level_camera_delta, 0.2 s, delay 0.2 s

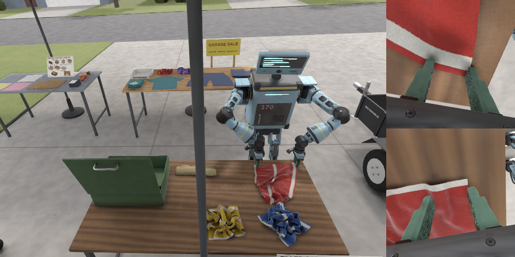R 422 1225 1314, 0 100 0, 4 0 100, 46. L 723 1250 1325, 1 100 -1, 6 1 100, 43. Base. Camera 1265, -3 56 83, 100 5 0

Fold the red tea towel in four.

R499524496500500500500 L495500496501500499500
